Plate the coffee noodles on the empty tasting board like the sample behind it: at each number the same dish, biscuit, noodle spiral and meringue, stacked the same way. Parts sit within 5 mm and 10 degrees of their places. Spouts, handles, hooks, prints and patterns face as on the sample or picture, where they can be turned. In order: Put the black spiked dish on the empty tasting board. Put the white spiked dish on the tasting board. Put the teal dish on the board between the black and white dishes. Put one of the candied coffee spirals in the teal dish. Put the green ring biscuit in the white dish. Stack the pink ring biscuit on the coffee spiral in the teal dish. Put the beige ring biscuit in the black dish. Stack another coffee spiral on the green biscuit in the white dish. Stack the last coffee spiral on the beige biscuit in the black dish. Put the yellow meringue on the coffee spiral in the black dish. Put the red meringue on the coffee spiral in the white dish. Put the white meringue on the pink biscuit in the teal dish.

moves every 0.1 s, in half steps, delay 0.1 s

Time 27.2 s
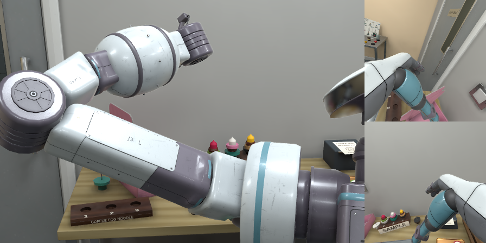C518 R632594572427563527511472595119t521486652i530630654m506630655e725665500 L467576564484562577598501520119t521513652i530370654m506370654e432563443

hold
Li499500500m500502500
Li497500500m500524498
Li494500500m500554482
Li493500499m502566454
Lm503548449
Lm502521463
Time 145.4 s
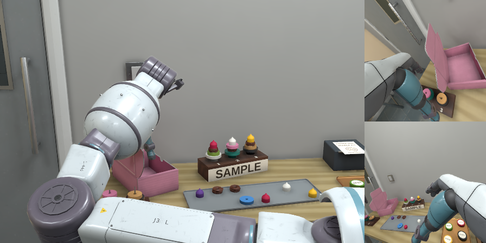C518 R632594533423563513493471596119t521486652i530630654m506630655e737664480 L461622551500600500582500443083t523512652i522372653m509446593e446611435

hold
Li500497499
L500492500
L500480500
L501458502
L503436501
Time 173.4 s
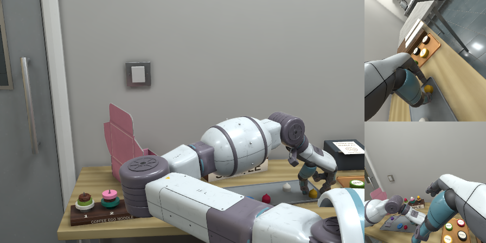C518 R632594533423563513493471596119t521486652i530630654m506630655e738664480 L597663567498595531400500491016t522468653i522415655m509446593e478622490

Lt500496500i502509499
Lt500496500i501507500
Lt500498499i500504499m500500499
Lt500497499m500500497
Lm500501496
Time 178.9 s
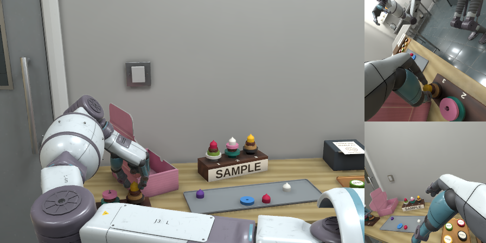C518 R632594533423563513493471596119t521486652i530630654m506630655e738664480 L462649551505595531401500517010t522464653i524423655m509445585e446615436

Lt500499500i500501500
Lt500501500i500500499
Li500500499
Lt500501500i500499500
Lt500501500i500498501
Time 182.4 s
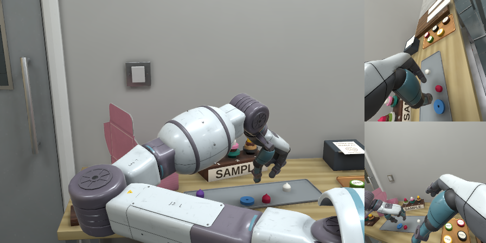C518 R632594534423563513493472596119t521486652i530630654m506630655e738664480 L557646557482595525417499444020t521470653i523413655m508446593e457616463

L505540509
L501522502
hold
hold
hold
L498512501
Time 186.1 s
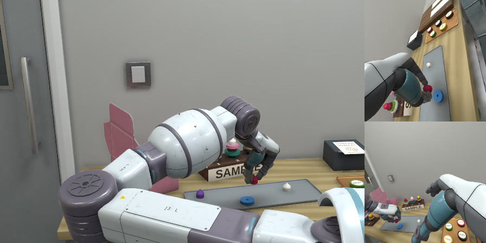C518 R632594533423563513493471596119t521486652i530630654m506630655e737665480 L547645554481595525422500438010t522465653i524424655m509445586e452616454

L402492458498488501500
L402496458498488501500
L399498462500488500500
L399500466500488500500
L397500471498488501500
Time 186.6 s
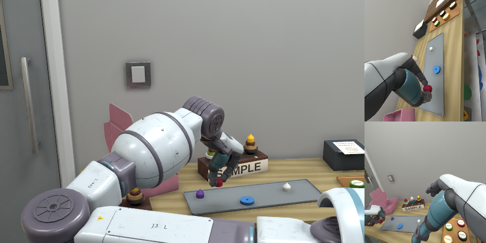C518 R632594533423563513493471596119t521486652i530630654m506630655e737665480 L520642543478595523429501430010t522465653i524424655m509445586e444613427

L397500478498488501500e490494424
L395500483500488500500e496500433
L394500487500488500500
L392500492499488503500
L394502498499486503500
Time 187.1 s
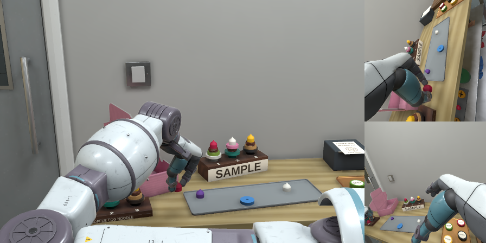C518 R632594533423563513493471596119t521486652i530630654m506630655e737665480 L491642536476595520437501422010t522465653i524424655m509445586e442612406

L394500504500486500500
L395500511500488500500
L394500515501488502500e500506494
L393500518501488502500
L394498519501488502500
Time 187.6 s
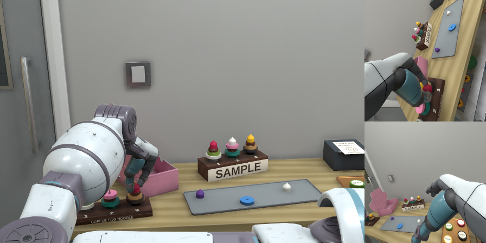C518 R632594533423563513493471596119t521486652i530630654m506630655e737665480 L462642537474595517446500416010t522465653i524424655m509445586e442611399

L396498521501488502500
L402500518501488502500
L412504517501490502500
L430504514501492502500
L452506510501494502500
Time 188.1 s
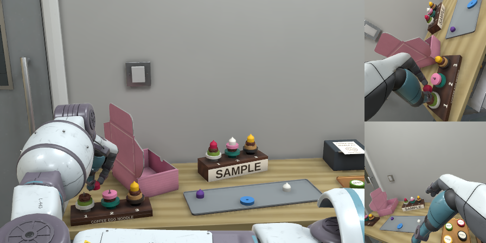C518 R632594533423563513493471596119t521486652i530630654m506630655e737665481 L435642542473595514455500410010t522465653i524424655m509445586e442611403

L474506506
hold
hold
L500500500
hold
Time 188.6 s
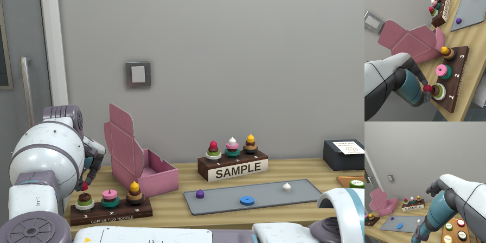C518 R632594533423563513493471596119t521486652i530630654m506630655e737665481 L428643543472595513458500409010t522465653i524424655m509445586e442611404

L501504502
L501510502
L501514502
L501516502
L501516502
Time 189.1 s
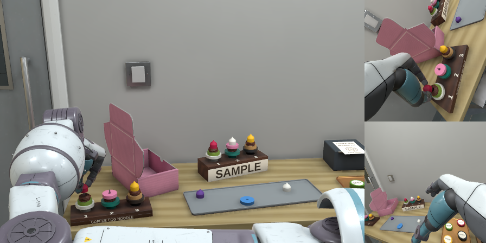C518 R632594533423563513493471596119t521486652i530630654m506630655e737665481 L428646544472595513458500409010t522465653i524424655m509445586e442611404

L500516500
L499512498
L500506500
L500502500
hold
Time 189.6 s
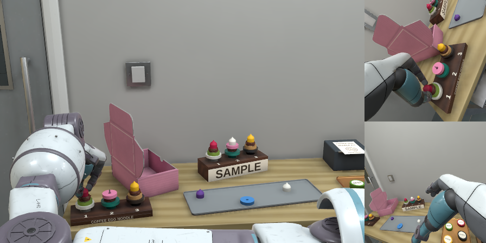C518 R632594533423563513493471596119t521486652i530630654m506630655e737665481 L428649544472595513458500409010t522465653i524424655m509445586e442611404

hold
Lt500498500i500502500
Lt501500500i500501500
Lt500501500i500499500
hold
Lt500501500i500498500
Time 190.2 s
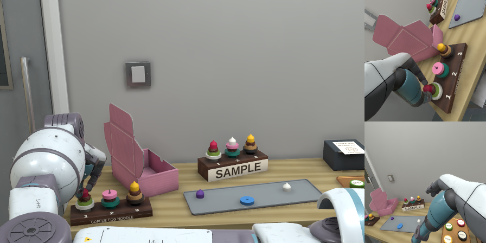C518 R632594533423563513493471596119t521486652i530630654m506630655e737665481 L428649544472595513458500409011t522466653i523423655m509445586e442611404

Lt500501500
Lt500505500i499495500
Lt500505500i499492499m500500503
hold
Lt500501500
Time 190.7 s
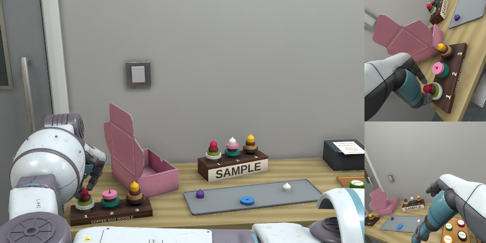C518 R632594533423563513493471596119t521486652i530630654m506630655e737665481 L428649544472595513458500409019t521471653i523417655m509446587e442611404

Lt500498500i500499500m500500503
hold
L500492500m500500503
L500480500m500500502e498510507
L518472495t500501500i500499500m500500502e500508504
L547472488500502500500
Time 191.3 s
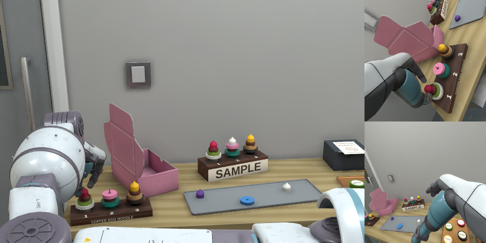C518 R632594533423563513493471596119t521486652i530630654m506630655e737665480 L428647544472595513458500409019t522469653i523414655m509446592e442612404

L576480479498506501500
L593486475500508500500t500501500
L601494472499508498500
L602500471499508498500
L605502472499508498500e501504485
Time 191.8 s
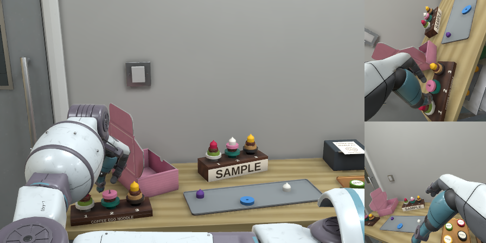C518 R632594533423563513493471596119t521486652i530630654m506630655e737665481 L448642538472595515453500411020t521471653i523413655m509446593e442611399

L604500475499508498500
L605500477499508498500
L605502479499508498500
L606500485499508498500
L606500491499508498500
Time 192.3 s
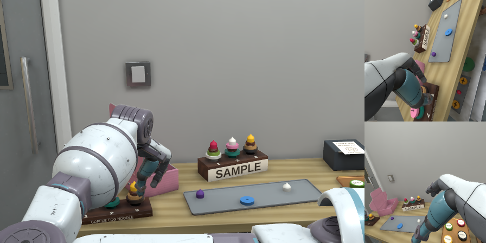C518 R632594533423563513492471596119t521486652i530630654m506630655e737664480 L476642532473595517447500415021t521471653i523413655m509446593e442611397

L606500498499510498500e498510546
L606502502500510500500
L607500510500508500500
L605502517499508498500
L602500525499510498500
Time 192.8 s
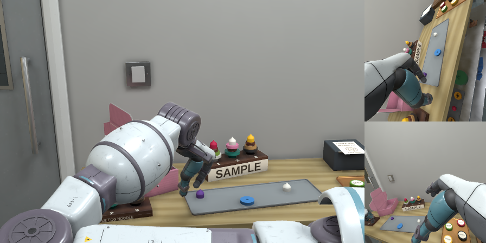C518 R632594533423563513492471596119t521486652i530630654m506630655e737664480 L506642532474595519441500419021t521471653i523413655m509446593e442612409

L600500532499510498500
L599500539500508500500
L595500547500508500500
L592500555500508500500
L588502561500508500500
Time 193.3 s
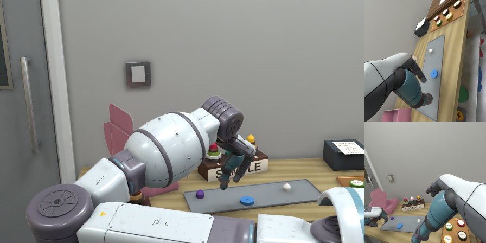C518 R632594533424563513493471596119t521486652i530630654m506630655e737664480 L531642540476595520435500424021t521471653i523413655m509446593e446614437

L585502564500510500500
L583500566502510499500e547502600
L582502567502508499500
L582504567502506499500
L582512567502508499500
